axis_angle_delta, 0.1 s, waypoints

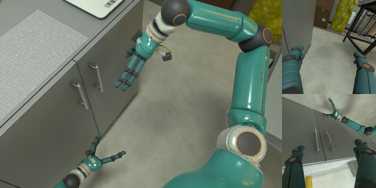R 542 -139 815, 23 51 -83, -68 70 24, 126, tips 0 -75 146, 12 74 147, -12 74 146. L 520 -22 338, 17 -96 -23, -94 -23 25, 126, tips 0 75 145, 12 -74 147, -12 -74 146. Camera 201 125 1408, 35 -35 -87, -65 -76 4

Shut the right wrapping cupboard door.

done
